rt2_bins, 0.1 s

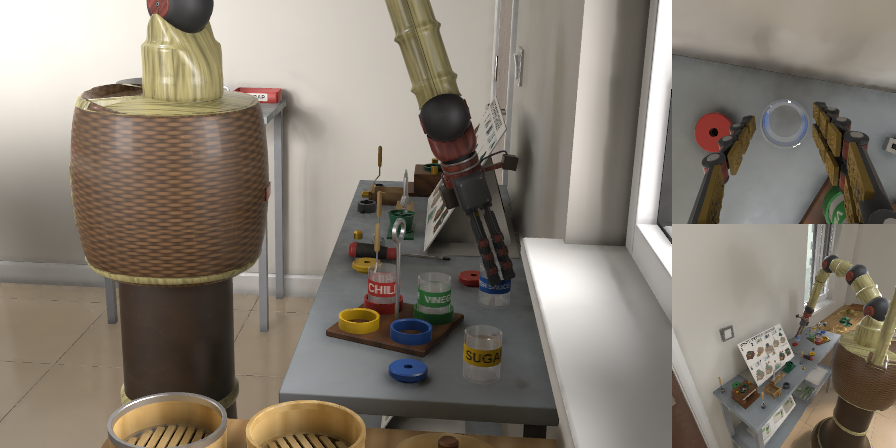R 639 -286 74, 34 6 -94, 17 -98 0, 66. Camera 472 -1832 603, -7 96 -29, 100 7 1

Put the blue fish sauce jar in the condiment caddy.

0 128 128 128 128 128 128 167
